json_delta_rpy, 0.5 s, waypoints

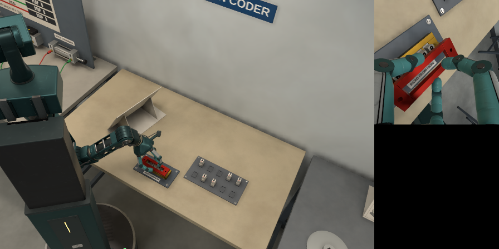R 25 -404 82, -43 -45 -78, -90 32 31, 38, tips 0 -31 152, 16 9 147, -28 16 152. Base. Camera -797 -278 1343, 62 -19 -76, -22 -97 7

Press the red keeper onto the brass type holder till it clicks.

{"arm": {"position": {"x": 13.0, "y": -9.7, "z": -4.5}, "rotation": {"roll": 0.2, "pitch": -0.9, "yaw": 1.3}, "grip": 0.16, "thumb": {"thumb_x": 0.0, "thumb_y": 10.6, "thumb_z": -3.4}, "index": {"index_x": 0.2, "index_y": 0.4, "index_z": 0.6}, "middle": {"middle_x": 13.0, "middle_y": -8.0, "middle_z": -5.0}}}
